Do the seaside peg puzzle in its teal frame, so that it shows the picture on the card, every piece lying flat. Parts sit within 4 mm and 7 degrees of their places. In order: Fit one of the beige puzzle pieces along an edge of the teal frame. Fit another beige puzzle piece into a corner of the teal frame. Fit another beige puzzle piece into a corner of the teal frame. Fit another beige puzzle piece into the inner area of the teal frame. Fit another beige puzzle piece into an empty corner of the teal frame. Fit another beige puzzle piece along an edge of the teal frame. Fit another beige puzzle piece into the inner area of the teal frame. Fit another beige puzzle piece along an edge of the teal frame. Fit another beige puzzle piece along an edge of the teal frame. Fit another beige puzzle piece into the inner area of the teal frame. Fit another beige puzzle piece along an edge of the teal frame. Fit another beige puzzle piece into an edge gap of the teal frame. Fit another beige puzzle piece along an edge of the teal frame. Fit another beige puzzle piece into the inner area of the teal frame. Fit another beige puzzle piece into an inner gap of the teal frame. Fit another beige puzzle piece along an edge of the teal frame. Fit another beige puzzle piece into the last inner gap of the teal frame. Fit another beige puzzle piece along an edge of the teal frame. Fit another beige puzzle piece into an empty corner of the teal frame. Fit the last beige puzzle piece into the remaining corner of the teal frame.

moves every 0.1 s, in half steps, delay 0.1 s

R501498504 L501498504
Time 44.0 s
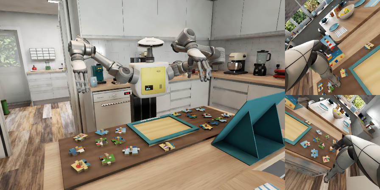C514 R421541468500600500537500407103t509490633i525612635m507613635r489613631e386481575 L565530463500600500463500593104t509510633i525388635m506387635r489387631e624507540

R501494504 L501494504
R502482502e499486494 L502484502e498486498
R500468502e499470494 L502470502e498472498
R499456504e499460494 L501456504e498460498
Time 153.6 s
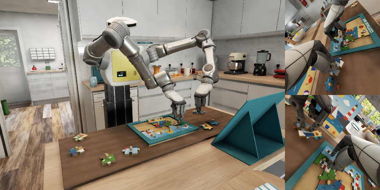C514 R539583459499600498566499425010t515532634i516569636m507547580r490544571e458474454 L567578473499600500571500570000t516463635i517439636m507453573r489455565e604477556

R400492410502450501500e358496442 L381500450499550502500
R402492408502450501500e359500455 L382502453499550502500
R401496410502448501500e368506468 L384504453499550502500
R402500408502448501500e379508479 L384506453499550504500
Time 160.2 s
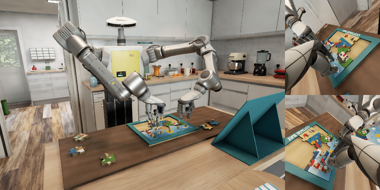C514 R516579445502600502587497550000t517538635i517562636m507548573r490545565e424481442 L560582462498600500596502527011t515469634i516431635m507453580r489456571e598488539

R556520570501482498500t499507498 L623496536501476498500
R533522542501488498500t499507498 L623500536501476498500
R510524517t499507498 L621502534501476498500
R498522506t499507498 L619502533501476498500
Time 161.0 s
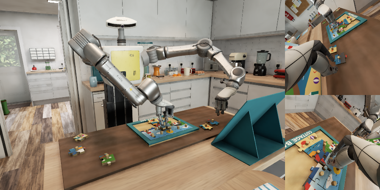C514 R525587456502600503581497558000t516538635i517562636m507548573r490545565e434488442 L613583476499600500581501559011t515469634i516431635m507452580r489456571e608493560

Rt499507498i501492497 L619508533501476498500
Rt499507498 L608508530501478498500
Rt499507498 L577506522501484498500
Rt499507498 L542502513499492498500
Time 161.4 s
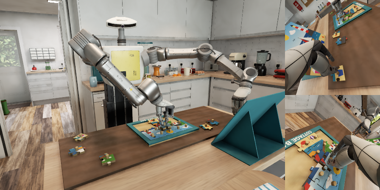C514 R525587456502600503581497558000t516538635i517562636m507548573r490545565e434488442 L636586483499600500571501571011t515469634i516431635m507452580r489456571e609502561

Rt499507498 L515498504499496496500
Rt499507498
Rt499507498 L496496501
Rt499507498
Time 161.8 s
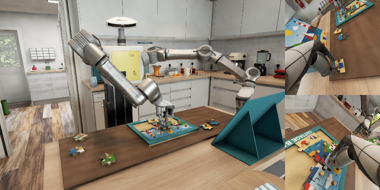C514 R525587456502600503581497558001t516538635i517562636m507548573r490545565e434488442 L639586483500600500569500572011t515469634i516431635m507452580r489456571e609503561

Rt499507498
Rt499507498
R496498501t499507498i501493498 L494496500
R494498500t499507498 L490496499
Rt499507498
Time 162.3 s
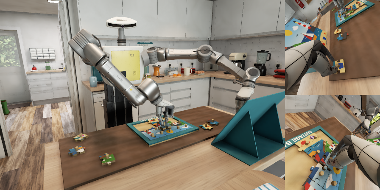C514 R525587456502600503581497558001t516538635i517562636m507548573r490545565e434487442 L638586483500600500570500572011t515469634i516431635m507452580r489456571e609502562

Rt499507498
Rt499507498
Rt499507498
R496500501t499507498 L496500501
R496502501498502501500t499507498 L496512501
R498502501496504501500t499507498 L498524501
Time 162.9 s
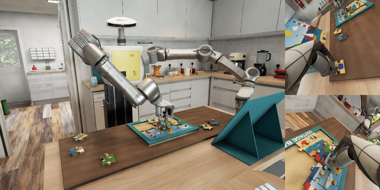C514 R524587456502600503582497558001t516538635i517562636m507548573r490545565e434487442 L638586483500600500569500572011t515469634i516431635m507453580r489456571e609503561

R499502502498502501500t499507498 L499524504
R498504501t499507498 L497518503500500500500t500499500i500501500
Rt499507498 L496512501t501496500i501505500
Rt499507498 L496506501
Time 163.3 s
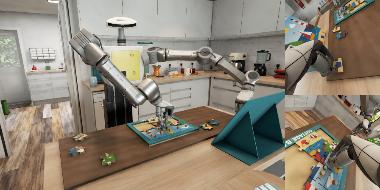C514 R524588456501600501582499557001t516538635i517562636m507548573r490545565e435487442 L638591483500600500570500572011t515468634i516431635m507452580r489456571e609507560

Rt499507498 L496500501500500500500i500505500
R498500501t499507498 Lt500497500i500505500
R499500502t499507498 Li500505500
Rt499507498 Lt501497500i501505500
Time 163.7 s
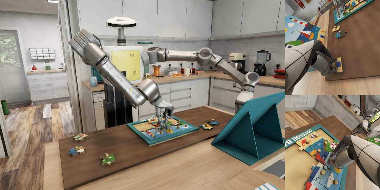C514 R524589456501600501582498557001t516538635i517562636m507548573r490545565e435487442 L638592483500600500570500572003t516464634i517437636m507452580r489456571e609507560

R497498503t499507498 Lt500499500i500502499
Rt499507498 L495496503t500496499i501505498m500501498r500500498
R496500501t499507498 L497492503m500500496r500500497
R498504499t499507498 L498486501t501494499i501505499r500500497
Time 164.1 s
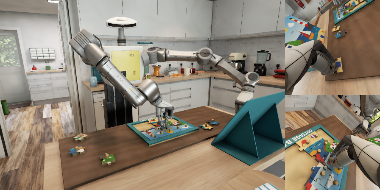C514 R524589456501600501582498557001t516538635i517562636m507548573r490545565e435487442 L638592483500600500570500572002t516464634i517439635m507453579r489456570e609507560

Rt499507498 L496478501m500500497r500500497
Rt499507498 L496476501m500500497r500500497
Rt499507498 L497482503m500500497
Rt499507498 L495492503r500499498
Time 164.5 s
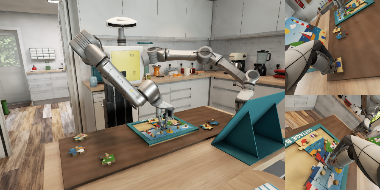C514 R525589456501600501582498557001t516538635i517562636m507548573r490545565e435488442 L639588483500600500569500572001t516463634i518439636m507453575r489456566e609504561

Rt499507498
Rt499507498
Rt499505499i501494499 L496494501
R496504501t500502500i501498500 L496484501
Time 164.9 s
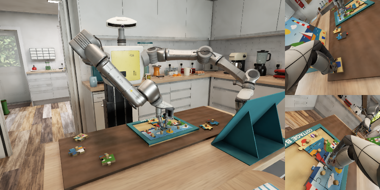C514 R525589456501600501582498557001t516538635i517562636m507548573r490545565e435488442 L638588483500600500570500572001t516463634i518439636m507452573r489455565e609504561

R495508503499500502500t500499500i500501500 L493474502
R497508503 L483466502
R498504501t500499499i499501499 L467464500
R498498501i500501500 L431472496
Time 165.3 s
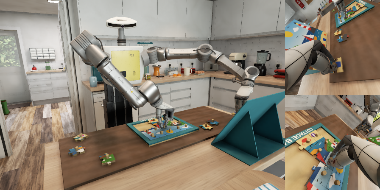C514 R524591456500600501582499557003t516536635i517563636m507548573r490545565e436489442 L635582483500600500570500572001t516463634i518439636m507452573r489455565e610498564

R496492501t499497500i499504500 L398482494
R496490501t499494500i499508500m500500502r500500502 L378486491
R496490501t499495500i499506499m500499504r500499504 L372486491499500502500
R498486501t500498500m500498504r500499505 L370488491
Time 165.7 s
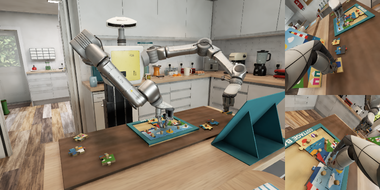C514 R524590456500600501582499557010t515531634i516569636m507548575r490544567e436488443 L612580481500600500569500572001t516463634i518439636m507452573r489455565e610488570

R496480499m499499504 L372490491e493470494
R487474495500502500500r500500502 L372492491e490472481
R470472488m499501502r500500501 L372492491
R437476473500504500500r500500501 L373494489499500502500
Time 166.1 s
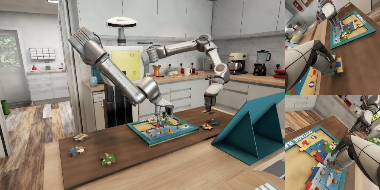C514 R520584454500600501583499556010t515532635i516570635m506547579r490544571e433484443 L582578479500600500569500572001t516463634i518439636m507452573r489455565e608482568

R409484460500504500500m500500501 L373496489
R393490449500506500500 L370498491
R388492448500506500500m500500501 L372496491
R388492448500506500500 L374498492498500501500
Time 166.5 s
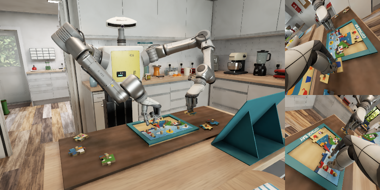C514 R501582445501600500585499553010t515532635i516570635m507547580r490544571e413481441 L559578477500600500569500572001t516463634i518439636m507452573r489455565e604477558

R389492450499506502500 L374502492
R391496449499506502500 L376504492
R391498449500506500500e414512513 L376504492
R389500448500506500500e411520516 L374506492499500502500
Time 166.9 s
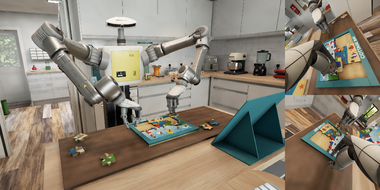C514 R478582434501600500587499549011t515532635i516570635m507547580r490544571e392480444 L532579475499600499569501572001t516463634i518439636m507452573r489455565e595472541

R389502448499508502500e416524519 L374506492
R389504448501508502500 L378506493
R391506449499506502500 L390508494
R393506451499506502500 L420514498
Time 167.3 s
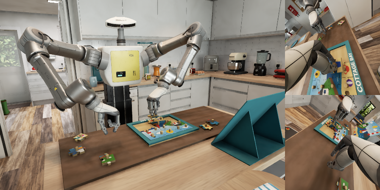C514 R454583422501600500590499544011t515532635i516570635m507547580r490544571e375484449 L506581473499600499569501572001t516463634i518439636m507452573r489455565e579470523

R395508452499506502500 L452518500
R399508453499506502500 L481520501
R406510457499506502500e463530515 L498520501
R430506469e475526510 L503516503
